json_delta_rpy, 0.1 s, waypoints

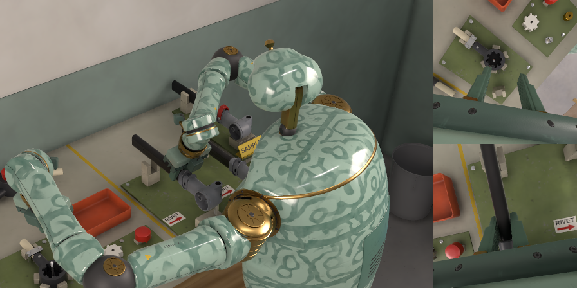R 418 -27 99, 37 -14 -92, -35 -94 0, 19. L 496 369 175, 2 -26 -97, -100 -9 0, 45. Base. Camera -314 1228 1249, 36 -73 -59, -88 -48 5

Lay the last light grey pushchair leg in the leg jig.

{"right": {"position": {"x": 0.1, "y": 0.6, "z": -4.3}, "rotation": {"roll": 0.0, "pitch": -0.6, "yaw": 0.9}, "grip": 0.00}, "left": {"position": {"x": 0.2, "y": -0.2, "z": -0.2}, "rotation": {"roll": 0.0, "pitch": 0.3, "yaw": 0.1}}, "base": {"forward": -0.3, "left": -0.3, "turn_left": 0.0}}
